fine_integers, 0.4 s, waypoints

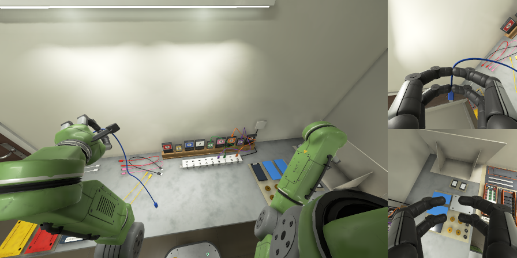R 355 -591 325, 16 -62 -77, -97 -26 1, 21, tips 18 -18 131, 18 18 131, -18 18 131, -18 -18 131. L 427 242 526, 85 29 -43, -33 -35 -88, 0, tips 18 6 131, 18 -6 131, -18 -9 131, -18 6 131. Base. Camera 113 -14 803, 71 -11 -69, -15 -99 0
35489,-59114,32480,20763,-15861,7515,2069,1820,-1842,13095,1842,1827,13074,-1842,1830,13062,-1842,-1820,13086,42702,24232,52619,-18768,10423,-9073,0,1847,625,13078,1842,-602,13119,-1842,-888,13108,-1842,625,13110,0,0,0

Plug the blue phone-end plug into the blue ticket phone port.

35481,-59085,32496,20755,-15849,7525,2060,1820,-1871,13092,1842,1818,13081,-1842,1861,13081,-1842,-1797,13104,42613,23759,53604,-18601,10302,-9337,0,1849,-1587,11077,1842,2694,9918,-1842,2414,10007,-1842,-2673,9909,1,-15,-3
